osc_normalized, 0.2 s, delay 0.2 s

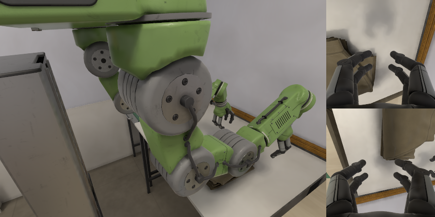R 607 -141 201, 10 24 -97, 1 97 24, 65, tips 18 -41 147, 18 40 147, -18 40 147, -18 -40 147. L 679 138 152, 35 4 -93, 93 -7 35, 41, tips 18 29 147, 18 -28 146, -18 -28 147, -18 28 147. Base. Camera -40 -415 684, 44 78 -44, 85 -52 -6

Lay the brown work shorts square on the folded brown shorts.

[-0.064, -0.005, 0.024, -0.018, -0.022, 0.000, -0.86, 0.000, -0.067, 0.001, 0.000, 0.069, 0.002, 0.000, 0.069, 0.002, 0.000, -0.070, 0.002, -0.079, 0.060, 0.051, -0.019, 0.012, -0.014, -0.48, 0.000, 0.068, 0.001, 0.000, -0.068, 0.001, 0.000, -0.068, 0.001, 0.000, 0.067, 0.001, 0.000, 0.000, 0.000]
